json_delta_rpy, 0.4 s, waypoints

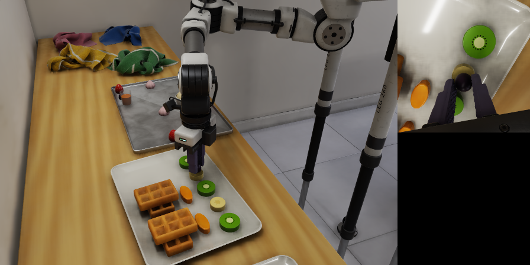R 685 257 44, 1 -1 -100, -65 -76 0, 23. Base. Camera 799 929 583, -15 -82 -55, -98 19 -2

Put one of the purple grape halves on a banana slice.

{"arm": {"position": {"x": 0.3, "y": 0.8, "z": -7.6}, "rotation": {"roll": 0.0, "pitch": 0.0, "yaw": 0.5}, "grip": 0.27}, "base": {"forward": -0.1, "left": 0.0, "turn_left": 0.0}}
